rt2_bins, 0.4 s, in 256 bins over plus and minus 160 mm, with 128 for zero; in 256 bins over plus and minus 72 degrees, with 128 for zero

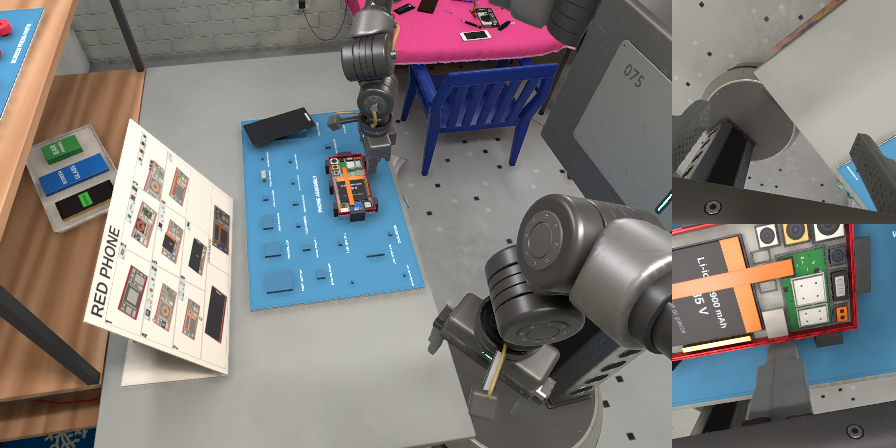R 368 -364 41, 0 0 -100, -4 -100 0, 0. L 402 189 245, 0 0 -100, 59 -81 0, 110. Base. Camera 623 349 836, -14 -58 -80, -97 23 0

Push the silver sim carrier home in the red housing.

0 129 128 128 128 128 128 255 128 128 128 128 128 128 0 128 128 128
